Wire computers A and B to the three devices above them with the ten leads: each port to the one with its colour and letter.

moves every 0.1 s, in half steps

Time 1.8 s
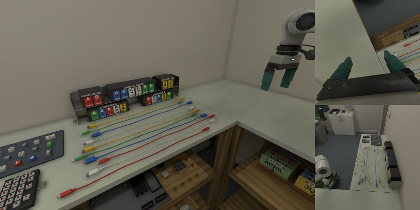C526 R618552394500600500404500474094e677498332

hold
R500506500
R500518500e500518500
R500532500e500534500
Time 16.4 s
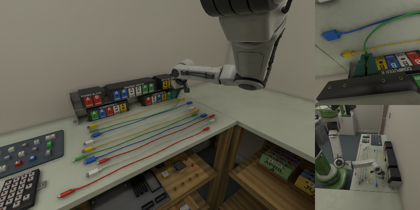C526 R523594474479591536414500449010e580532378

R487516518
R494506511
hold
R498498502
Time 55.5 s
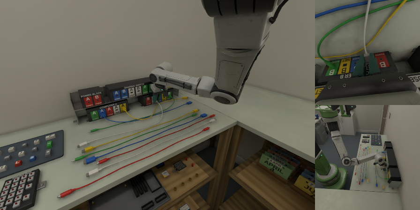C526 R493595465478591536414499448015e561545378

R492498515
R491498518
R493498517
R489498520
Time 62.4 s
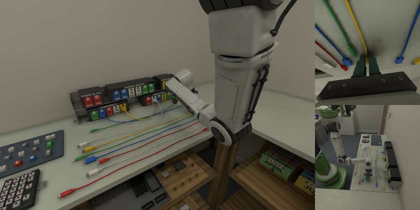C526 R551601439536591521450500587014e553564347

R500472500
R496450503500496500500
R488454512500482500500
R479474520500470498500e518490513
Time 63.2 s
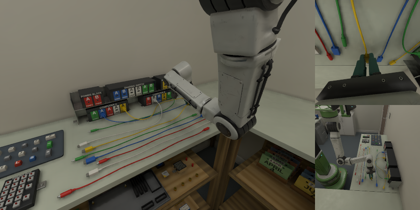C526 R543592446527591533423500563014e558561351

R472492525500462502500e518490509
R471490523500462502500e518490511
R471488523500462500500e520488513
R469488523500462500500e521486517
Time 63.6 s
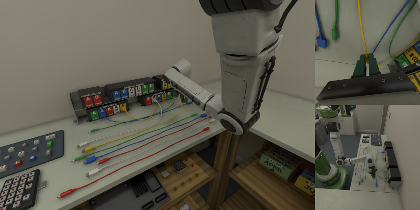C526 R538590450518591538409500543014e562559354

R471486523500462500500e521484517
R471486521500462500500e519484519
R471486523500462500500e520482521
R469488523500462502500e520480521
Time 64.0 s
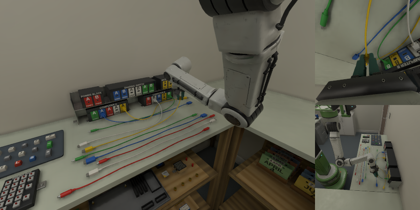C526 R531587455507591542401501516014e566556358

R471492521500464502500e520480521
R471494521500464500500
R471498521500462500500
R471502521500462500500
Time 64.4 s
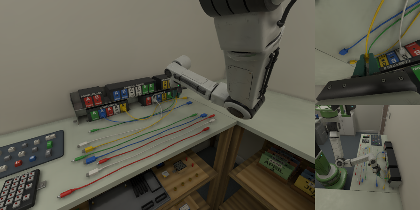C526 R524586460494591541401500484014e570551363

R471506521500462500500
R471508521500462502500
R471508519500462502500e512474526
R471512521500464500500
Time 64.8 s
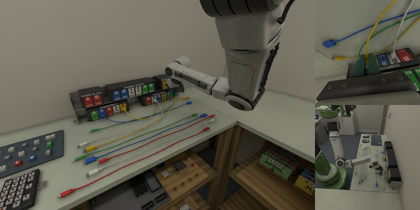C526 R519588464483591539408500461014e572546369

R472526527500474500500
R474536530500486500500
R482530527
R489516520
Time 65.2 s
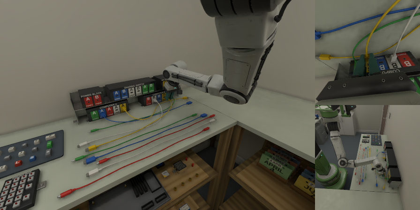C526 R513595471479591536414500449014e569543375

R494504511
R497500505
hold
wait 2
R496500503
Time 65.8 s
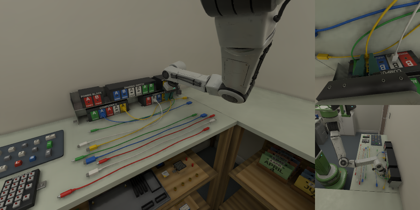C526 R513595472479591536414500450014e568543376

R495500507
R493500509
R494498511
R496498511
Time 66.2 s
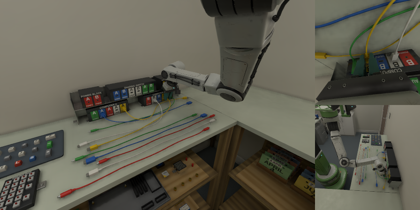C526 R511595474479591536414500449014e566542378

R496498511
R494500511
R494500511
R494500511
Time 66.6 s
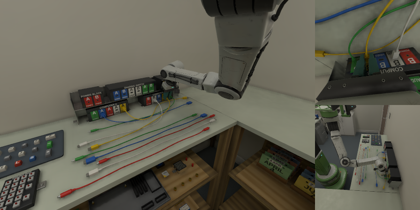C526 R510595475479591536414500450014e565541380

R492500515502500502500
R491500518
R490500516
R489500520
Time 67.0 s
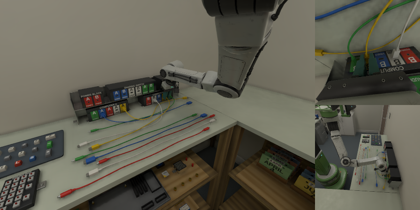C526 R510595476479591535414500449014e564540381

R500500500500500500500
R500500502504500501500
hold
R498500502
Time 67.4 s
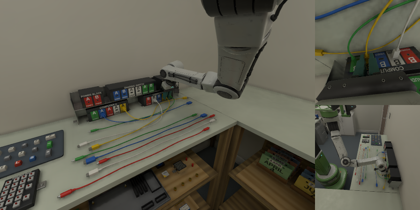C526 R510595476479591536414500449014e564541381

R498500502500500500500
hold
R498500502502500502510
R498500500
R500500498
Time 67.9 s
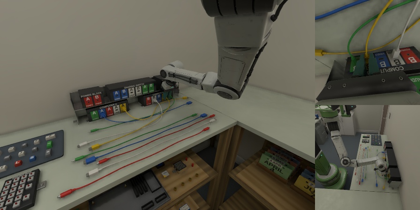C526 R510595476478591536414500449014e564541380

hold
hold
hold
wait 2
R508478487
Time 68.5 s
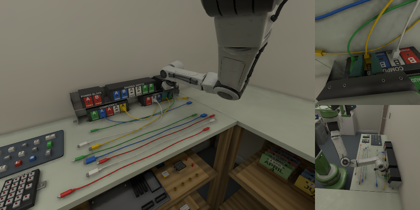C526 R510595476478591536414500449024e565541380

R509458470500498500500
R491456447500488500500
R466470426500476500497e524512470
R446486415500468500500e516514471
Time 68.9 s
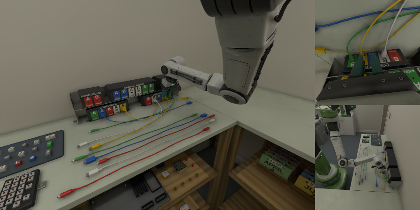C526 R508587466475590535419500442024e570543374

R437496413500466498500e508516474
R431500412498464498500e500516478
R433500413498464500500e499514480
R433500413498464500500e499512484
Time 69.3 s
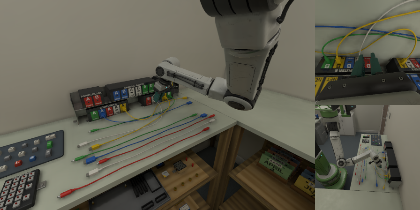C526 R494587447468591527436500423021e570547369

R433500413500464500500e498510488
R433500413500464500500e495508493
R433498413498464500500e491506497
R433498413498464500500e488506502
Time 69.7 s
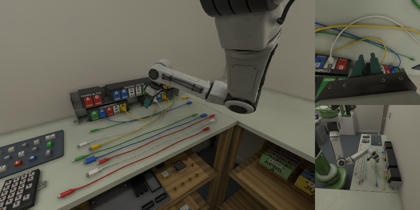C526 R480587429462591518458500409021e569549367

R435500413500464500500e486504504
R435500413500464500500e485502506
R435498413498464500500e480502511
R435498413498466500500e474502516
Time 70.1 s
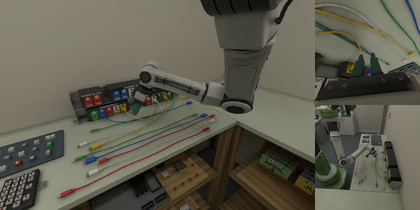C526 R468587413459591509481501402021e566549369

R435500413500466500500
R435500413500464500500
R437498413500464500500
R437498413500464500500
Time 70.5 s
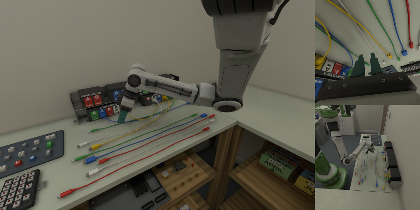C526 R452586392458591496510500400021e558550373

R437500413500464500500
R437500413498464502500
R437498413498466502500
R438498415500466500500
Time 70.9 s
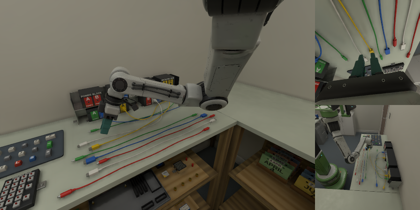C526 R439586373460591485535500406021e546550377

R438500417500466500500
R446504430500472500500
R457508448500480500500
R471512468
